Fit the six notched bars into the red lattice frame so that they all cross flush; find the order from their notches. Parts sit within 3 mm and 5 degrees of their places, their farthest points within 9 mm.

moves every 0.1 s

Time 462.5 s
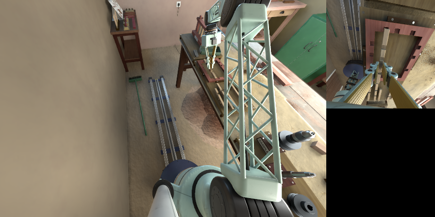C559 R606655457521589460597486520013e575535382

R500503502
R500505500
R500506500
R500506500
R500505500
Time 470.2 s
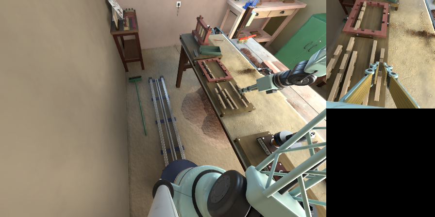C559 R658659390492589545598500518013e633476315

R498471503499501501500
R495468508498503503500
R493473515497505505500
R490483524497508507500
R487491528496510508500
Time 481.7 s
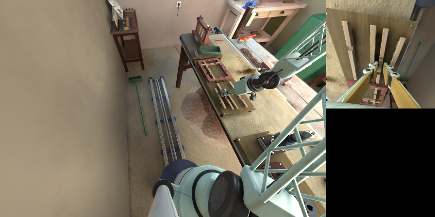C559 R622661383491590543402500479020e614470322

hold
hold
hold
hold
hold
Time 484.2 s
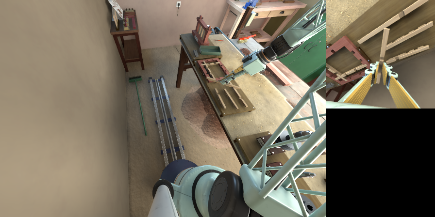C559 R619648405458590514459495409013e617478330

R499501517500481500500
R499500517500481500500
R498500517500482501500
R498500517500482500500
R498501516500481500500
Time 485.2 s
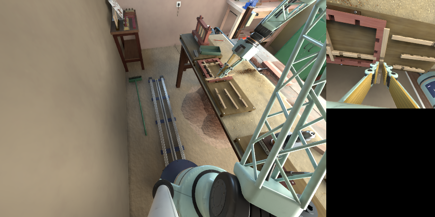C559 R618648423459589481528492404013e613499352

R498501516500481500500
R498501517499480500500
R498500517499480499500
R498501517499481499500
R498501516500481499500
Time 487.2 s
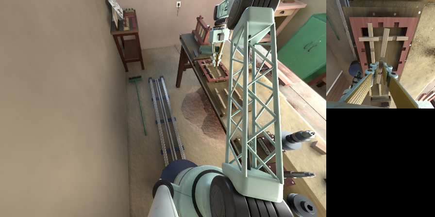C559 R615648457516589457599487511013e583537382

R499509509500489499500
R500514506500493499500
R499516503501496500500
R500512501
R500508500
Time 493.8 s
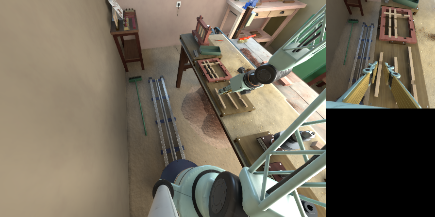C559 R611651379494590543599499515024e602461315

R500511499
hold
hold
hold
hold
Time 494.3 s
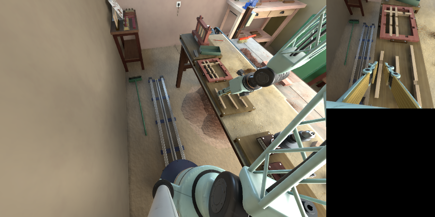C559 R611654379494590543599500515025e603463318

R500503500500501500500
R500505500
R500508500
R500510499499500500500
R500511499
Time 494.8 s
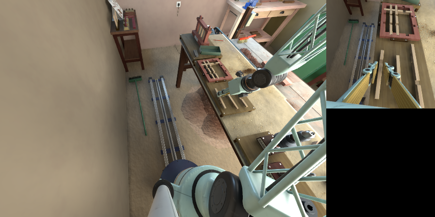C559 R611657379494590542599500514024e604465320

R500510500
R500507500
R500505500
R500503500
hold
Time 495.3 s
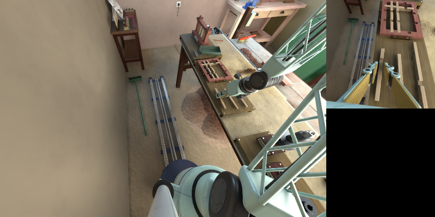C559 R611661379494590542599500514024e606468323

hold
R500499500500500500475
hold
hold
hold
hold
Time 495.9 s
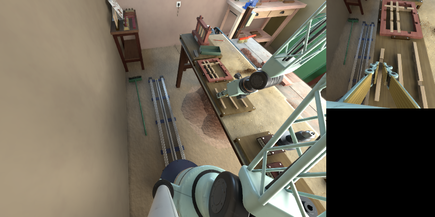C559 R611661379494591542599500514014e606468323

hold
hold
hold
hold
hold
R500495500
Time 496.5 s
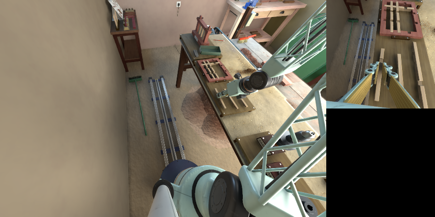C559 R611661379494590542599500514013e606468323

R500489500
R500478501500501500500
R501471503501502500500
R501468510502504500500
R502473518504507500500
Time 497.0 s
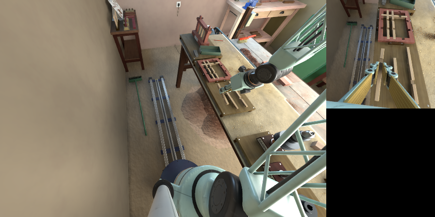C559 R612648382496590544600500509013e600460314

R503483526505511500500
R503490531507513500500
R503496533507514499500
R504499532506513498500
R504500531506513496500
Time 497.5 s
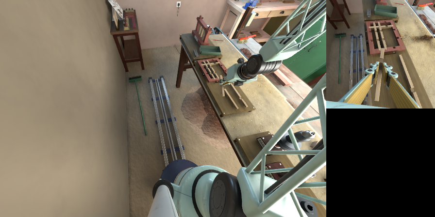C559 R613644398507585552599500487013e593460317

R504500530506513496500
R503500530505513495500
R504500530504512495500
R504500530504513495500
R504500530504513495500
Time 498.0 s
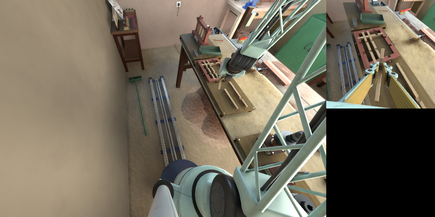C559 R615644413525580554593495465013e584465327

R503500530503514494500
R504500531503515494500
R504501530502515495500
R504501530502515496500
R503500530502516497500
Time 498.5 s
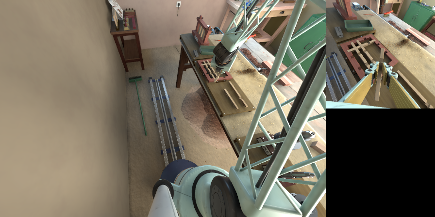C559 R617644430543576548581491441013e574472338

R503501530503517499500
R504501530503517500500
R503501530502517502500
R503500530502517503500
R503500530503517505500
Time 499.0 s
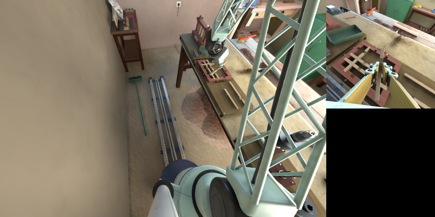C559 R618644444553577536561495421013e568481348

R503500530503517507500
R503500530503517509500
R503500528504516511500
R503501526504514512500
R502502523504512512500
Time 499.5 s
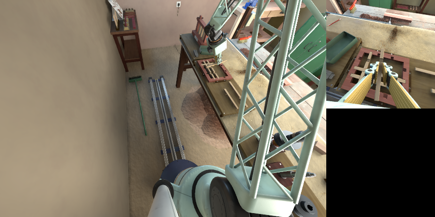C559 R619644458549584523534506406013e570490356

R502508521504510511500
R502516516504507508500
R502521510503505506500
R501521505
R500516502502501502500
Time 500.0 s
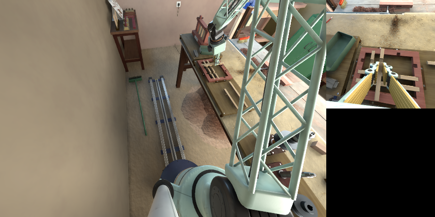C559 R620653466540590520520513403013e575498362

R500511501
R500506500
hold
hold
hold
R501502500499500500500
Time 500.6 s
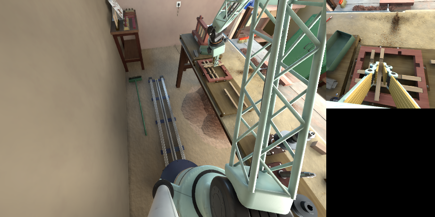C559 R620655466539590521519514403013e575499363

R501505500
R500507500
R500506500
R500505500
R500504500
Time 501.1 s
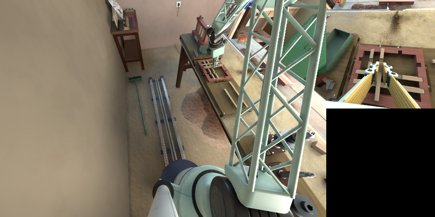C559 R620658466539590520519514403013e575501364

R500503499
R500503499498500500500
R501503500496500499500
R500503501493500499500
R500505502492500498500
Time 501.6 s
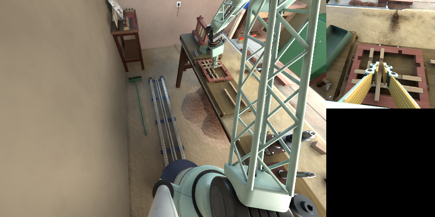C559 R620659466540591513519505402013e575504366

R500506502492499498500
R500504502496499498500
hold
hold
hold
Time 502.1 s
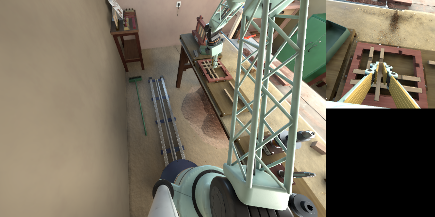C559 R620660467541591508520500402013e574509370

R500501500500500499510
R500501500500500499508
hold
hold
R500498500
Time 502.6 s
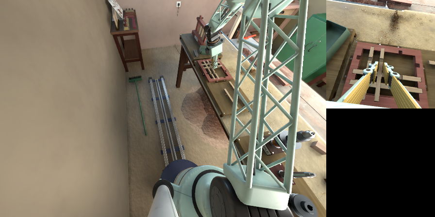C559 R620661467541591508520500402021e574509370

R500493500
R500485500
R500476499500499499500
R501471497499498497500
R502473494499496494500
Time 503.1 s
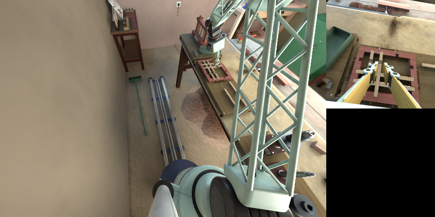C559 R620650466544589509522499402021e573504366

R504482489498494490503
R506490485498492486500
R507496483498490485500
R508499482498488485500
R508498481499487485500
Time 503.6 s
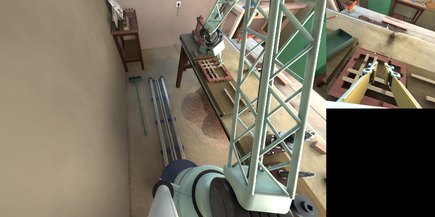C559 R624646458561578517538490408024e567497362

R508500480499486486500
R508500479499485488500
R508500479499484490500
R508499478499484492500
R509500477499484495500
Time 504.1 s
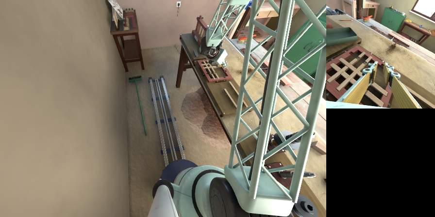C559 R628646447566566536560481423024e566490357

R509500477500484497500
R509501477500484500500
R508501478500484502500
R509500477500485504500
R509500477500486505500
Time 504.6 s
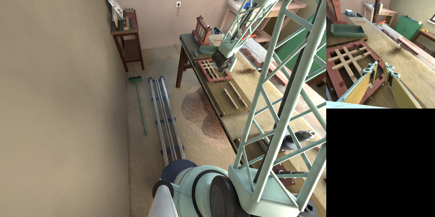C559 R632646435553566554580483442024e578482348

R509500477500487506500
R509500477500487507500
R510500477500488508500
R510500477499488508500
R509500477499488508500
